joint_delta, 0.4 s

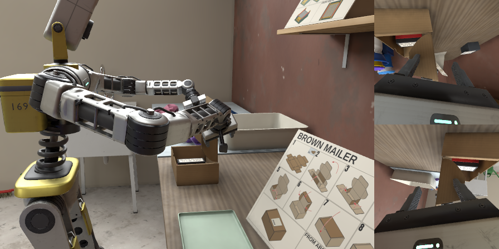R joints 72 42 -77 89 105 -45 -62, 547 -62 183, 27 74 -61, -94 6 -34, 80. L joints 69 50 -68 68 124 -69 -97, 564 219 183, 17 -77 -61, 94 -7 34, 80. Torso joints 475. Base. Camera 227 -1051 484, 20 95 -23, 98 -20 0

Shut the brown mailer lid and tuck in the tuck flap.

R437431550412628499379492 L459432533428577462471492
